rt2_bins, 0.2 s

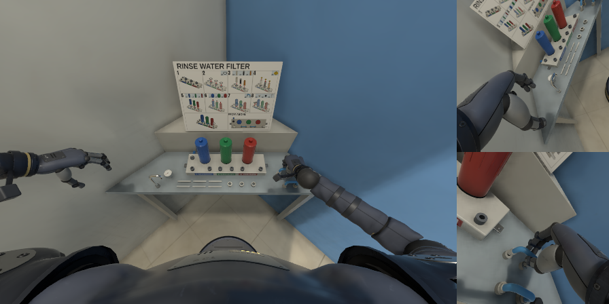R 491 -291 69, 18 -14 -97, 98 4 17, 7, tips 15 34 124, 24 57 125, 7 56 126, -10 40 61, -20 40 55. L 347 442 283, 1 0 -100, -79 62 0, 68, tips 15 -5 124, 24 -89 126, 6 -88 125, -10 -40 66, -22 -39 60. Base. Head 0 55. Camera 122 0 737, 57 0 -82, 0 -100 0

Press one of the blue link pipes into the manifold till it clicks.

0 128 128 135 128 128 128 255 128 128 128 128 128 128 128 128 128 128 128 127 127 128 127 128 128 128 128 128 128 74 128 128 128 128 128 128 128 128 128 128 128 128 128 128 128 128 128 128 128 128
